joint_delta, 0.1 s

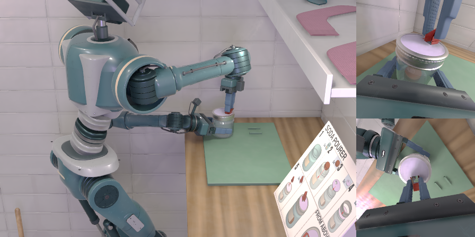R joints 98 15 -110 72 -71 84 -63, 505 -80 129, -16 -7 -98, 88 43 -18, 17. L joints 14 5 -56 95 133 48 63, 496 -62 48, 94 -25 -25, -25 -97 -1, 84. Torso joints 395. Base. Camera -697 -1532 961, 50 75 -42, 83 -56 -1

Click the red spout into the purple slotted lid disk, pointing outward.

R499496498498496498501483 L500500500500501500499490 B500500500
